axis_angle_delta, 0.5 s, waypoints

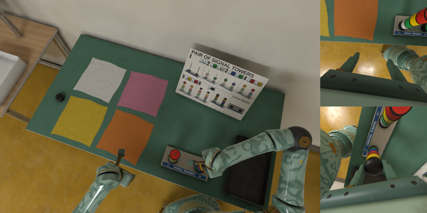R 367 -69 1017, 1 -1 -100, 100 -2 1, 49. L 440 291 1059, 12 -13 -98, -71 -70 1, 79. Base. Camera 342 155 2005, 34 -10 -94, -28 -96 0

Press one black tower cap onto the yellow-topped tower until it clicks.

right position: 0.0 0.1 -0.6; rotation: 0.36 0.93 -0.10 0.1; gripper: 3.0
left position: 0.0 0.0 0.0
base: 0.0 0.0 0.0
